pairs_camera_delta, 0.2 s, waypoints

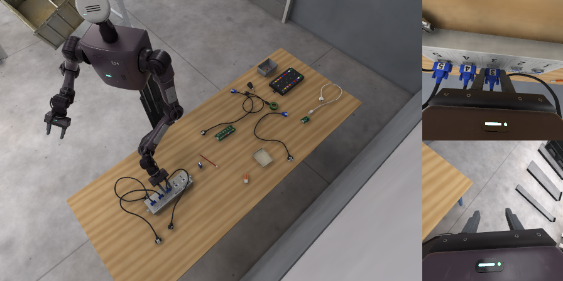R -846 -33 1344, -43 78 46, -90 -34 -26, 58. L -261 293 1483, 50 80 34, 74 -60 32, 33. Base. Camera 1505, -2 -48 -88

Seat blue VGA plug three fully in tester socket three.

R: position x=+0 y=+2 z=+0 rotation rx=+0.1 ry=+0.0 rz=+0.0 | L: position x=+1 y=+6 z=+10 rotation rx=+0.8 ry=-0.2 rz=+0.4 grip=-33 | base forward=+0 left=+0 turn_left=+0.0
